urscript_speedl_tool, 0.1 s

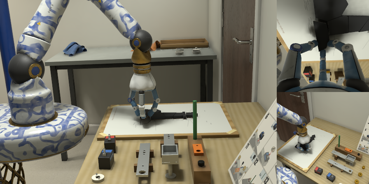R -3 418 1151, -1 100 1, 80 1 -61, 25, tips 0 -24 147, 19 11 146, -14 8 144. Base. Camera 454, -1 28 96, 100 5 0

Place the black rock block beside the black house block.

speedl(in_tool([0.000, 0.000, 0.031, 0.00, 0.00, 0.18]), a=5)
rq_move(237)
set_thumb([0.000, 0.000, 0.000])
set_index([0.000, 0.000, 0.000])
set_middle([0.000, 0.000, 0.000])
set_base([0.000, 0.000, 0.00])
